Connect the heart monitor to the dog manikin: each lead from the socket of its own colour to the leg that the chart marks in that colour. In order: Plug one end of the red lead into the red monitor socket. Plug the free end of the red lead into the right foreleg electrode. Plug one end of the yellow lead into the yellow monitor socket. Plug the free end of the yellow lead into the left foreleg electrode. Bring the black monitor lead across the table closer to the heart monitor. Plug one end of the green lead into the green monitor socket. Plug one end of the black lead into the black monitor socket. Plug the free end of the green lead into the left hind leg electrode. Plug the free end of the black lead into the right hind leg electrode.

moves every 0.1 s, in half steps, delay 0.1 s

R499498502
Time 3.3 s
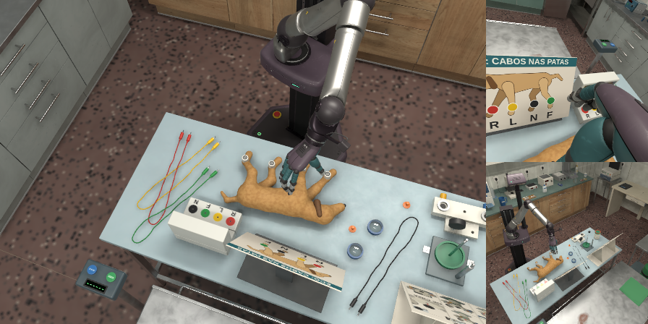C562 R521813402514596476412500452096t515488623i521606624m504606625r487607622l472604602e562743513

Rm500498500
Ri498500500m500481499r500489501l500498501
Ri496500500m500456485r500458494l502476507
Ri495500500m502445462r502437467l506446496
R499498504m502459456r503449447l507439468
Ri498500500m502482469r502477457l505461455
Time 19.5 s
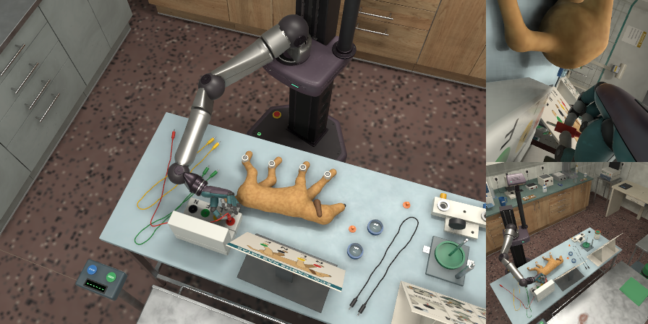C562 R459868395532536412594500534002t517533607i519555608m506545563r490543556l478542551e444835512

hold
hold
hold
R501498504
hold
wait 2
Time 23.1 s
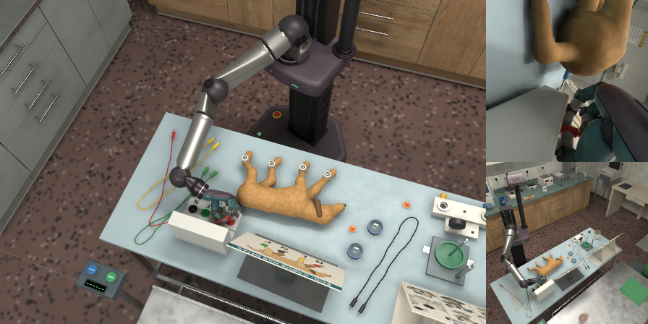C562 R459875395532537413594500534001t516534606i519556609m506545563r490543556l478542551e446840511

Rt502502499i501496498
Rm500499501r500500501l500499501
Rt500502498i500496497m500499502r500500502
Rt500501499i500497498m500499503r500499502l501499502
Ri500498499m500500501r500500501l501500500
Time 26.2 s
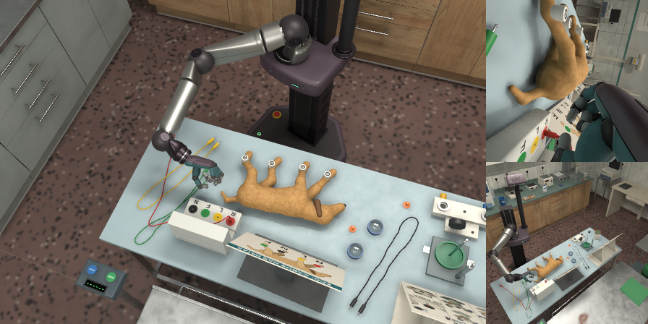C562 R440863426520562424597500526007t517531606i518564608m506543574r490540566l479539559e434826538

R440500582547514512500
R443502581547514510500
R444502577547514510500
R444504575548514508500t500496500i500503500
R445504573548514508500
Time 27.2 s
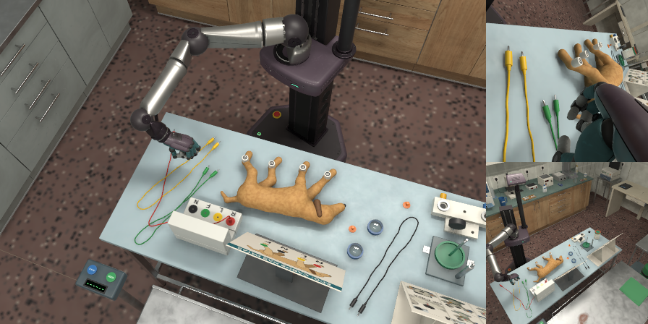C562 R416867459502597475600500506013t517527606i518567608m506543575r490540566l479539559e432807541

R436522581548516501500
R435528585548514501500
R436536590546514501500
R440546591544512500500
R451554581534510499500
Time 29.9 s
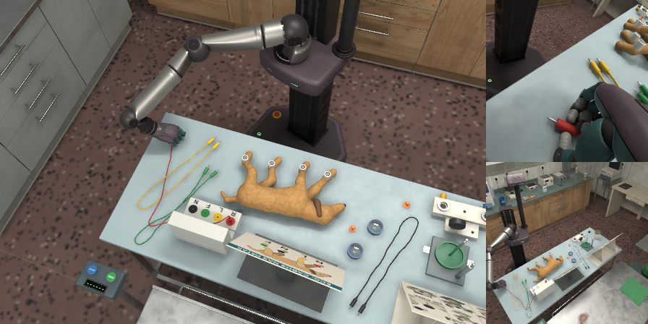C562 R399891493501599517600500491004t517532606i518560608m506543574r490540566l479539559e432816540

R502496501t500503500i500495500
R502492501t500502500
R502486501t501501499i501497499m500500499
R502474501t501506497i501495496m500500497r500500497l500500498
R502464501t501510495i502492494l501500497
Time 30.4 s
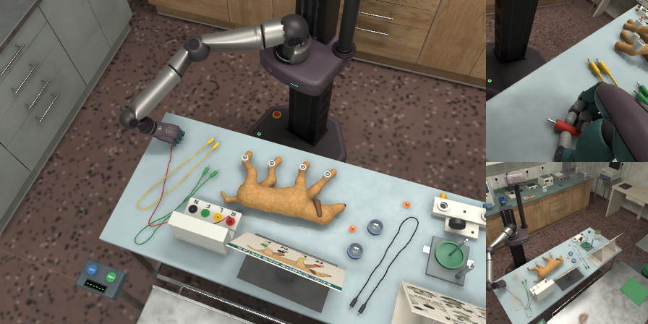C562 R399890493501599517600500491002t518533606i519557608m506543574r490540566l479539559e432815540

R501458502m500500497r500500497
R503458503t501510496i502491496m500500497r500500497l501501497
R501468502t501510496m500500497r500500497
R502480501m500500497r500500497l500500498
Rm500500497r500500497l500500498
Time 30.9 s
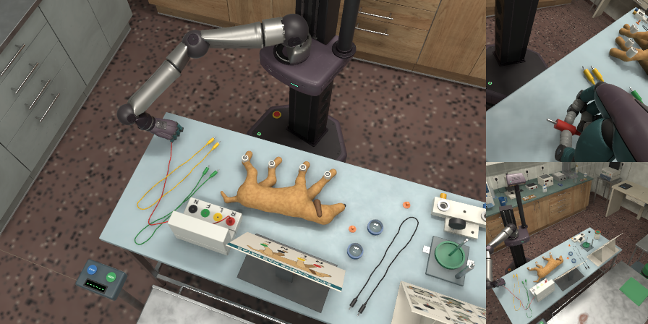C562 R399883493501599517600501491000t517534606i520556608m506543569r490540561l479540555e432811542

hold
Rt502510495i500491495m500500497r500501498l500501498
hold
R514482494t503515492i502487492m500501498
R533456479498500499500t503518489i504484489m500501498r499501499l500501499e501478519
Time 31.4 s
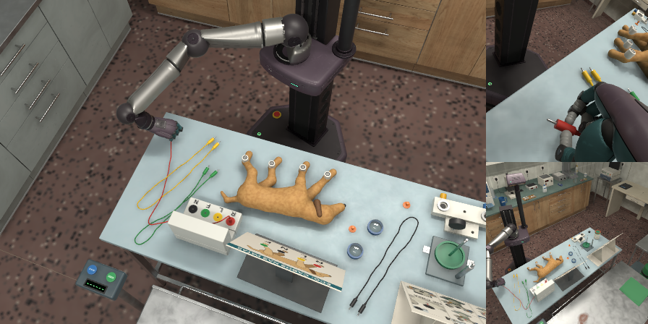C562 R399883493501599517600500491000t517534606i519556607m506543565r490541558l479541552e432811542

R559434463494502500500t503519488i504483489
R582426447487504500500t503519489m500501499r500501499l500501499
R599430440483506501500r500502499
R610438432480508503500e504464551
R616446430477508501500
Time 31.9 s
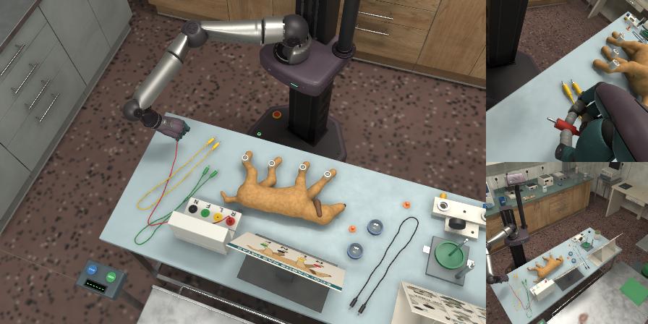C562 R412871484501599511599501489000t518536606i519556607m506545563r490542556l478542551e432802550

R619454429474508503500
R621460427472510502500
R623466428470510504500e503490532
R623472428467512505500e503498532
R625478428465512504500e502504528
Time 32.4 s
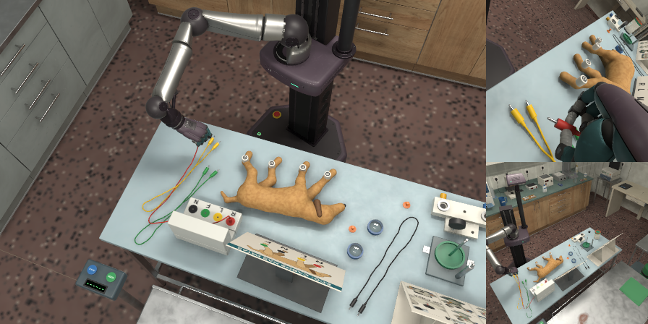C562 R435863469498600494599501483000t518536606i519556608m506545563r490543556l478542551e433798557

R627482429463512506500e501506523
R627484429460512507500e501506517
R629488432458512508500e501504511
R630490432457514510500e501496504
R632492435457514510500
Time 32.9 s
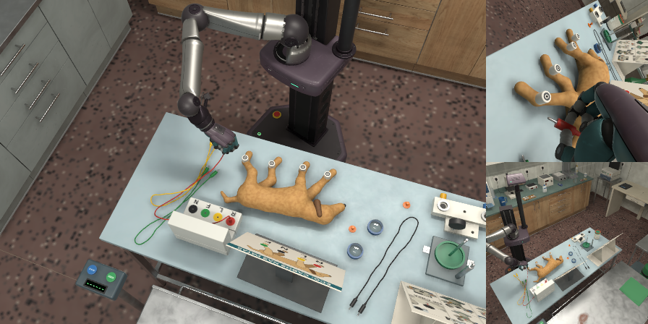C562 R459859454491595470597501475000t518536606i519556608m506545563r490543556l478542551e433798560

R634494435455516512500
R618496445459512511500
R593496461466510509500
R564496475476506505500
R547498483482504505500
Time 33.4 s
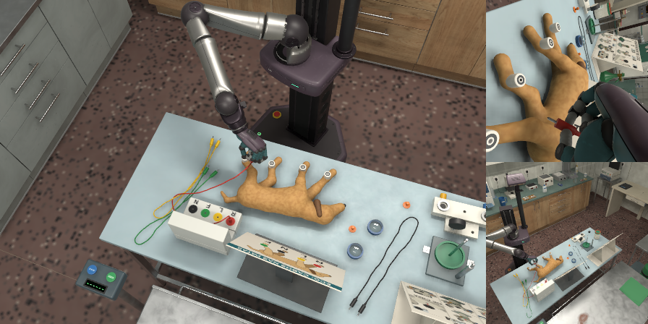C562 R482858442480583448594501466000t518536606i519556608m506545563r490543556l478542551e435788554

R540498485486504504500e518440459
R542502485486504504500e530418446
R544504486486504504500e564364419
R548508491488502505500t502514493i503485491m500500499r500501499l500500499e616316382
R547500491488502505500t501509496i502489494m500501498r500501498e671292357
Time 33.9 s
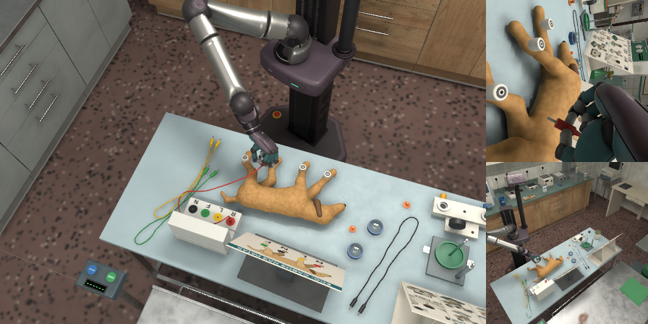C562 R490859438476577441593500463000t518536606i519556608m506545563r490543556l478542551e443767541

R543490488486504506500t501511495i502488493m500500499r500501499e676332368
R538484484481506507500t502513493i503487492e645392397
R538486484481508507500t502515492i503485490r500500501
R537492486483506508500t502517490i500483488m500500501
R553494484481508509500t503519489i504482488l501500501
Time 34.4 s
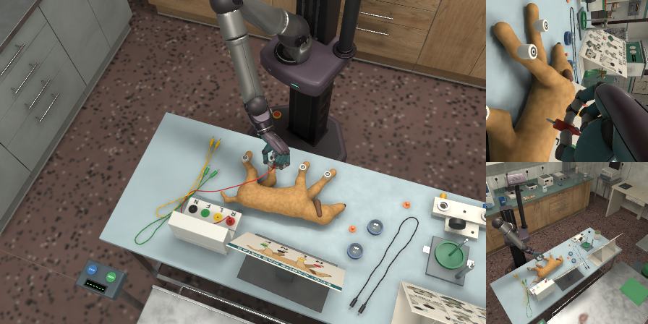C562 R499858435471570434592500460000t518535606i518556608m506545562r490544555l478542550e470744520

R585494481473510513500
R614492481464512516500t502518489
R633488487460516522500
R640488499459516526500
R642488515459518526500e619552379
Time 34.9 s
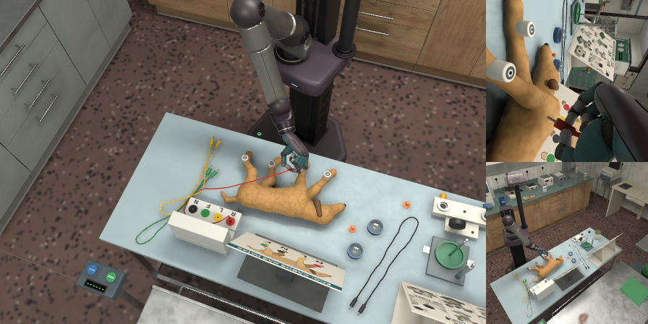C562 R517855430461552424589499453000t518535606i519556608m506545563r490544556l478542551e490744500

R640498529462516524500e620574377
R627518542467514521500e618598376
R606538544474512517500e612612387
R570556537484508512500e587610409
R541556524e556590437
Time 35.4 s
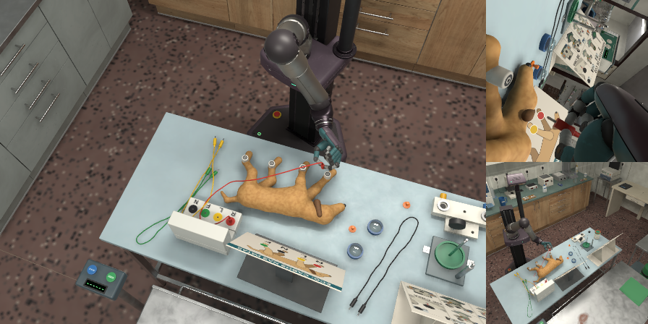C562 R542857435447528420584500445000t518535606i519556608m506545563r490544556l478542551e512762477

R517540513
hold
R501506504
hold
hold
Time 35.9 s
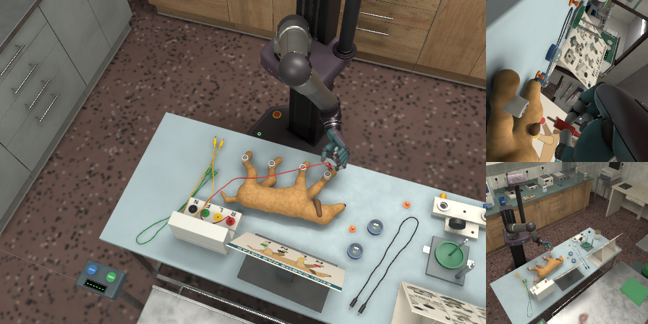C562 R545863438446525420583500444000t518535606i519556608m506545563r490544556l478542551e515769472

hold
hold
Rt501515492i503484490
R498498501t501511495i503488493m500500499r500500499l500500499
Rt500508496i502491494
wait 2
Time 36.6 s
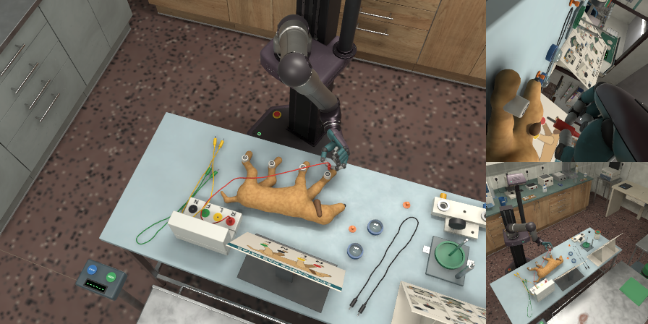C562 R545863437446525420583500444001t518535606i518556608m506545562r490544555l478542550e515769473

hold
hold
hold
hold
hold
R499516502490500505500
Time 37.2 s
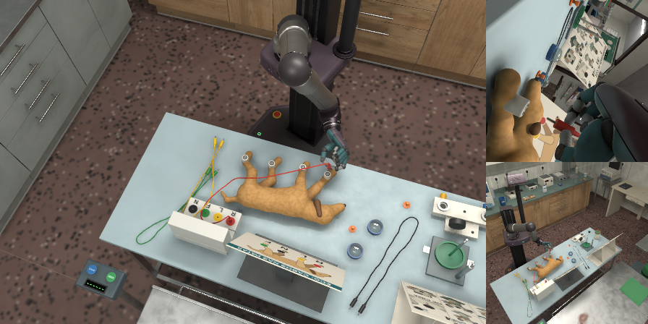C562 R545863437446525420583500444001t518535606i519556608m506545562r490544555l478542550e515769473

R499530502480500511500
R499536502480500511500
R501530502
hold
R499508504
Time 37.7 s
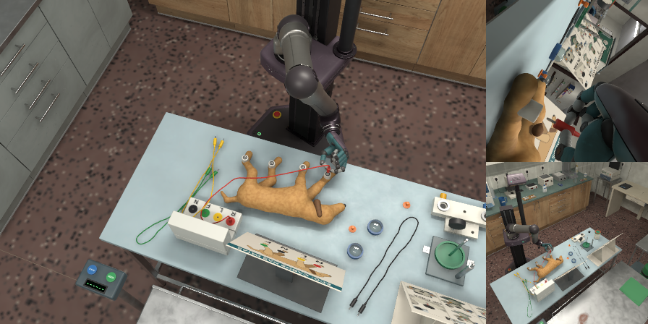C562 R545868437445515418583499444001t518535606i519556608m506545562r490544555l478542550e520780468

hold
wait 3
R501498502
R501502502
R501504502
R499508502
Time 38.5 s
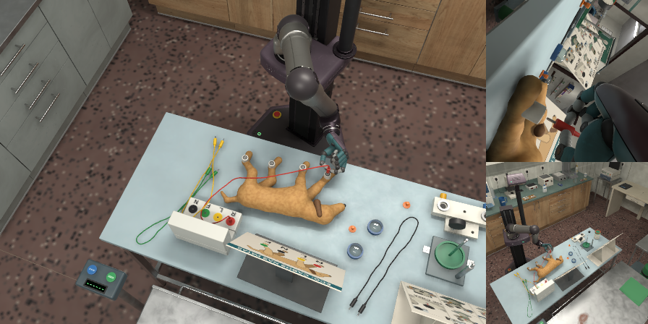C562 R545869437445515418583499444001t518535606i519556608m506545562r490544555l478542550e521781467

R499508502
R499510502
R499510502
hold
hold
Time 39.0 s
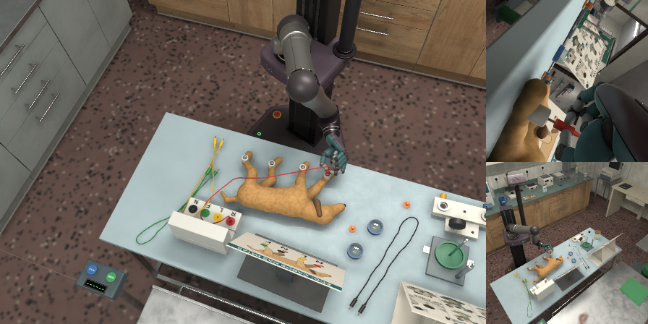C562 R545871437445514418583499444001t518535606i519556608m506545562r490544555l478542550e521783467

hold
hold
R501504504
R501510504
R501514504t502509496i502489493m500500501r499500501l500500501
R501516504t502511495i502488492
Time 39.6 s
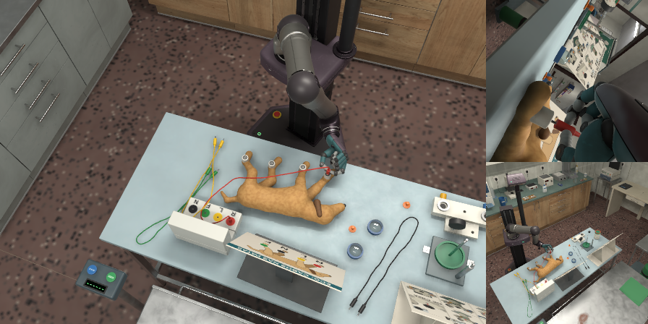C562 R545872437445514418583499444001t517535606i521556608m506545562r490544555l478542550e522784466

R499518504t502513494i501486491
R499520504t504515492i500484489
R499520502t505517491i503483488
R499520502t506519489i504482486
R499516502t506519490
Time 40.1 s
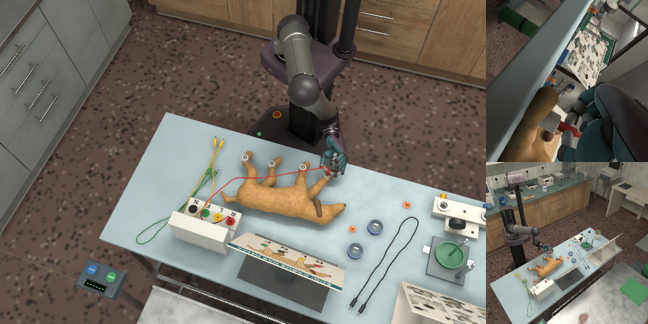C562 R545875438445514418583499444001t515535606i519556608m506545562r489544556l478542551e523787465

hold
Rt505519489i504482487
hold
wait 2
R499504502t506517491i504483489r500500499
R499498502t506513494i503487492
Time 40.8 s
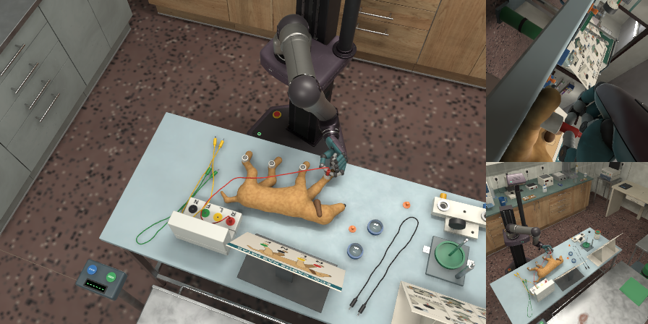C562 R545876438445514418583498444000t513535606i518556608m506545563r489544556l478542551e523787465

R499494502t505510495i502490493
R499492502t505508496i502492495
Rt504507497i502493496e494498500
Rt503506498i501494497
Rt502504498i500496497
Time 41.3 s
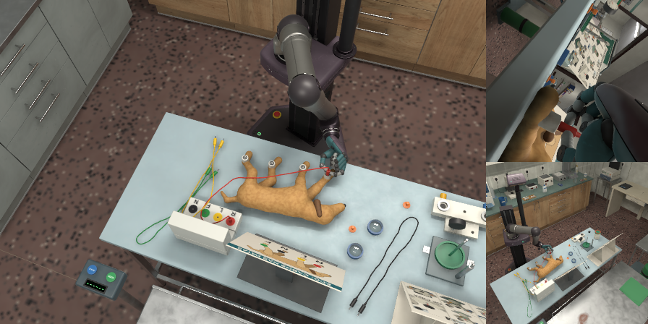C562 R545875438445515418583499444001t516535606i519556608m506545563r489543556l478542551e522786466

Rm500500501r500500501
Ri501496498r500499501l501499501
Rt501503499m500499502r500499502
Rt500502499i500498499m500500501r500499500
Rt499500500i499500500m500500499r500501499l500501499
Rt500498500i499502500r500501499
Rt500496500i499504500r500501499
Rt500495501i499504500
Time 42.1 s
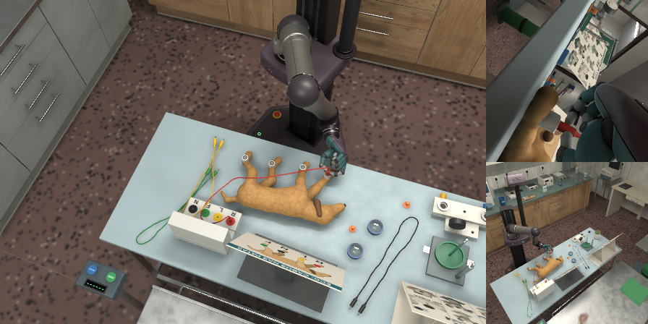C562 R545875438445514418583499444005t516532606i518559608m506545563r490543556l478542551e522787465

hold
Rt501500500i500503500m500499503r500498502l500498502
Ri500502499m500499506r500499503l500499503
R503498509r500498507l501498506
R512494522t501501500m500500506r500500504l501500504
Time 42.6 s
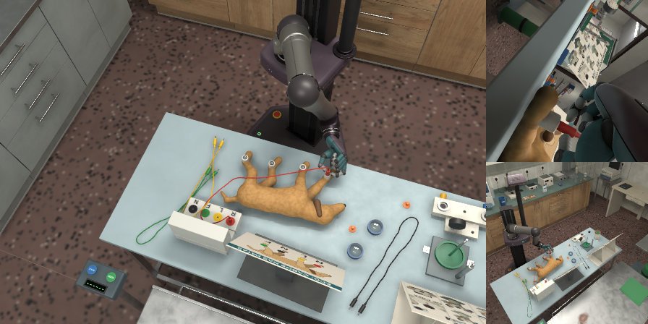C562 R545875438445514418583499444008t517530607i518563608m506544568r490542560l478540554e522786465

R522488538m500500506r500499503l501500502
R533476551r500500502l500500502
R531474549
Rr500500502
Rr500500502l501500501
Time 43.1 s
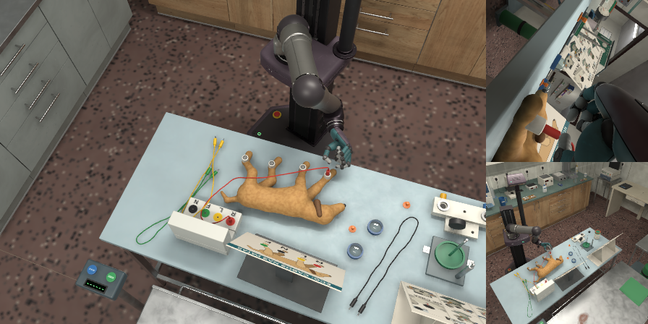C562 R550871445445515418583499444008t517531607i518563608m506544574r490541564l478540558e526787466

Rl501500501
Rr500499501
Rr500499501l500499501
R502492501499498498500
R507462492498496493500
R513426479496494484500e464426523
R518390468495488476500e444390542
